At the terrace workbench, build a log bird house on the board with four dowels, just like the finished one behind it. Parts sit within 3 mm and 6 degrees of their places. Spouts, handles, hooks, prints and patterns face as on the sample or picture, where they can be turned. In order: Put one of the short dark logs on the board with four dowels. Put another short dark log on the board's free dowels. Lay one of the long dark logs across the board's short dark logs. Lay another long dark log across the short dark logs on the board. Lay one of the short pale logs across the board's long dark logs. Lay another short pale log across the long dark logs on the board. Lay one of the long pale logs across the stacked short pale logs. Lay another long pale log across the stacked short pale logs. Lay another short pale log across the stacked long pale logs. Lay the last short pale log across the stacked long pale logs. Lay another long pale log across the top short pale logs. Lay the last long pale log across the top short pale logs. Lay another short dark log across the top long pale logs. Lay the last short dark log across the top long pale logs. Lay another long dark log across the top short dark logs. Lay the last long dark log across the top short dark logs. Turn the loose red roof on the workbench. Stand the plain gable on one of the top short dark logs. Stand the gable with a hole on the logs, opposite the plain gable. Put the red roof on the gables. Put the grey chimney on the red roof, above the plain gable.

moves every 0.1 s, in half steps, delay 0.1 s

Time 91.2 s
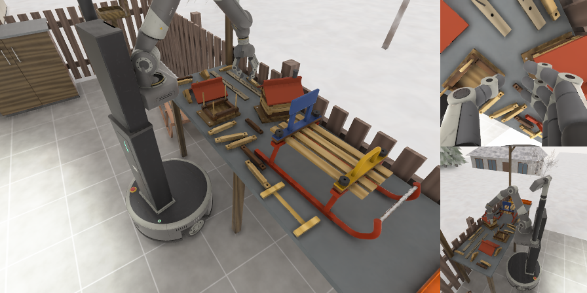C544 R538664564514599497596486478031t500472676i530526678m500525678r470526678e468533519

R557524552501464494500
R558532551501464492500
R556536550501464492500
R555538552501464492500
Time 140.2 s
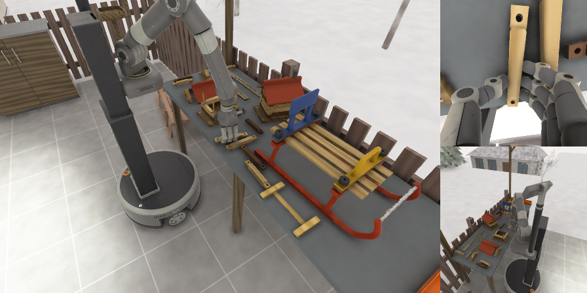C544 R507712486500600500526500403018t500480674i530521677m500521677r470521677e463555499

hold
hold
R500488502
R500474502
R499454506
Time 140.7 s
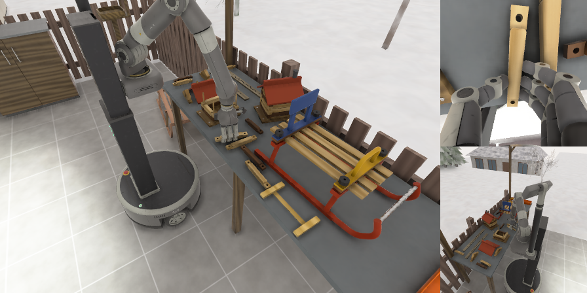C544 R507710486500600500526500403018t500480674i530521677m500521677r470521677e463554500

R498436514500496500500e464456515
R495424538500492502500e457446530
R492420557498490502500e455442546
R490422571498488500500
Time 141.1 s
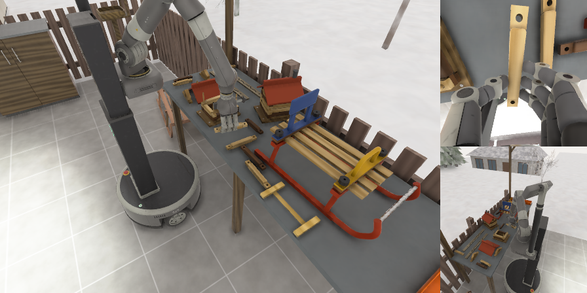C544 R506696492500600500530500404018t500480674i530521677m500521677r470521677e456545504

R487424575498486500500
R487428577498486502500
R489432581498484502500
R488442585498484502500
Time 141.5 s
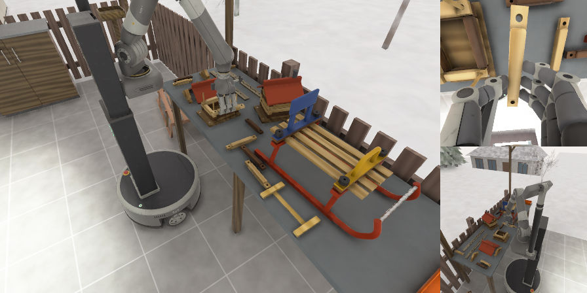C544 R504679509501600497539497408018t500480674i530521677m500521677r470521677e444533516

R486454585500484502500
R489470575500486502500
R491484561500490500500
R494494542500492500500
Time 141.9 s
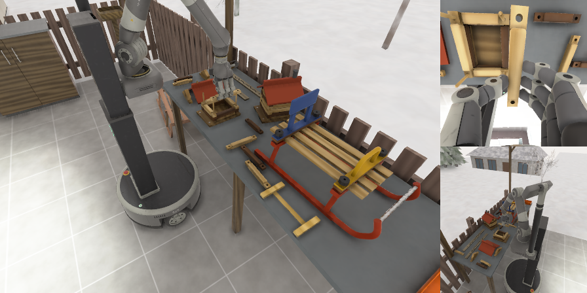C544 R501670526501600496549496413018t500480674i530521677m500521677r470521677e436527525

R497498524
R499500510
hold
R500500500
